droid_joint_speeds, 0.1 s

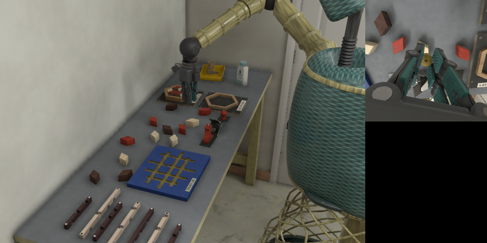R joints 122 37 59 113 -71 -71 -97, 668 -108 140, 1 0 -100, -30 -96 0, 18. Torso joints 557. Base. Camera -28 1342 957, 39 -77 -51, -90 -45 -1

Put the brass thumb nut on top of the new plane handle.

[-0.06, -0.13, 0.14, 0.16, -0.01, 0.01, -0.33, 1.00, 0.008, 0.000, 0.000, 0.00]
